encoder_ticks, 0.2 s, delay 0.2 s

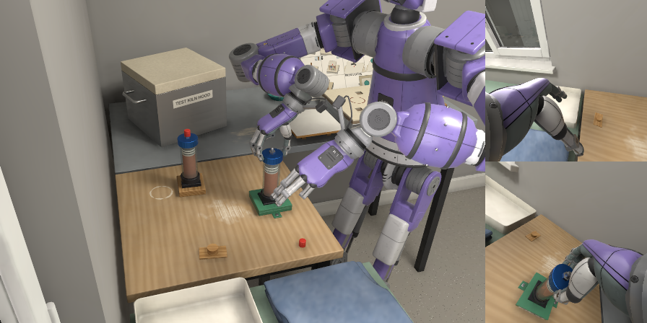R joints 76 39 -81 136 34 -113 106, 370 -102 170, 0 0 -100, 93 -37 0, 52, tips 16 13 125, 24 80 126, 7 80 125, -10 43 56. L joints 78 58 -64 116 54 -60 80, 510 138 254, 9 -49 -87, -98 -18 0, 96, tips 15 9 124, 23 -103 125, 6 -103 125, -10 -40 66. Torso joints 518. Base. Camera 1072 714 818, -50 -68 -53, -81 59 0
2917,2487,1126,3594,2436,768,3250,52,16,13,125,24,80,126,7,80,125,-10,43,56,2932,2708,1315,3370,2666,1362,2956,96,15,9,124,23,-103,125,6,-103,125,-10,-40,66,518,0,0,2048

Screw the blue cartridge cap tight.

2969,2528,1076,3616,2448,856,3204,55,15,12,125,24,81,126,7,82,126,-10,43,56,2934,2708,1317,3373,2667,1360,2957,96,15,9,125,23,-103,126,6,-103,125,-10,-40,65,517,0,0,2048
